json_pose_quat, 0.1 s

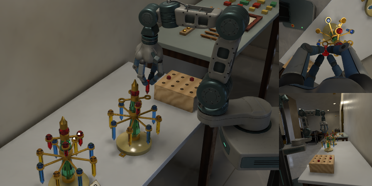R 461 -80 309, 1 0 -100, 83 -55 0, 17, tips 0 -17 157, 18 0 157, 0 19 157, -18 0 157. Base. Camera 561 1347 1142, -4 -85 -53, -100 4 2
{"arm": {"position": [0.461, -0.080, 0.309], "rotation": [0.000, -0.881, -0.473, -0.004], "gripper": 0.017, "thumb": [0.000, -0.017, 0.157], "index": [0.018, 0.000, 0.157], "middle": [0.000, 0.019, 0.157], "ring": [-0.018, 0.000, 0.157]}, "base": [0.000, 0.000, 0.000]}

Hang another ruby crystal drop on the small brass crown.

{"arm": {"position": [0.459, -0.081, 0.298], "rotation": [0.005, -0.881, -0.473, -0.006], "gripper": 0.002, "thumb": [0.000, -0.011, 0.154], "index": [0.009, 0.000, 0.153], "middle": [0.000, 0.010, 0.153], "ring": [-0.010, 0.000, 0.153]}}
